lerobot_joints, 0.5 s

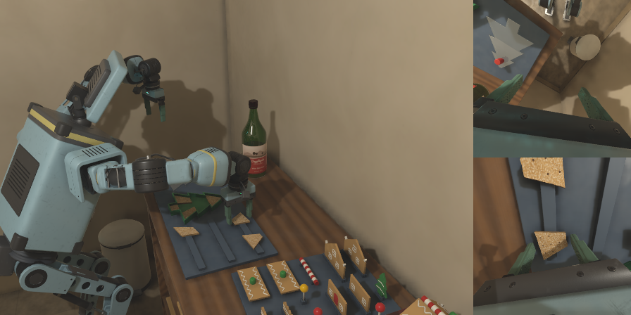R joints 30 111 -10 96 -70 77 102, 415 -584 37, 0 -1 -100, -98 17 0, 70. L joints 157 13 -90 82 -58 101 -107, 467 20 245, 0 0 -100, 0 100 0, 110. Torso joints 319. Base. Camera -364 -1526 855, 57 69 -43, 76 -65 -3
{"right_j1.pos": 30.2, "right_j2.pos": 111.2, "right_j3.pos": -9.5, "right_j4.pos": 95.6, "right_j5.pos": -69.9, "right_j6.pos": 76.7, "right_j7.pos": 102.0, "right_grip.pos": 63, "left_j1.pos": 156.9, "left_j2.pos": 12.9, "left_j3.pos": -90.2, "left_j4.pos": 82.2, "left_j5.pos": -57.7, "left_j6.pos": 101.2, "left_j7.pos": -107.4, "left_grip.pos": 100, "t1.pos": 319.2, "forward.pos": 0.0, "left.pos": 0.0, "turn_left.pos": 0.0}

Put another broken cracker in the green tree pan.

{"right_j1.pos": 30.2, "right_j2.pos": 111.2, "right_j3.pos": -9.5, "right_j4.pos": 95.6, "right_j5.pos": -69.9, "right_j6.pos": 76.7, "right_j7.pos": 102.0, "right_grip.pos": 47, "left_j1.pos": 156.9, "left_j2.pos": 12.9, "left_j3.pos": -90.2, "left_j4.pos": 82.2, "left_j5.pos": -57.7, "left_j6.pos": 101.2, "left_j7.pos": -107.4, "left_grip.pos": 100, "t1.pos": 319.2, "forward.pos": 0.0, "left.pos": 0.0, "turn_left.pos": 0.0}
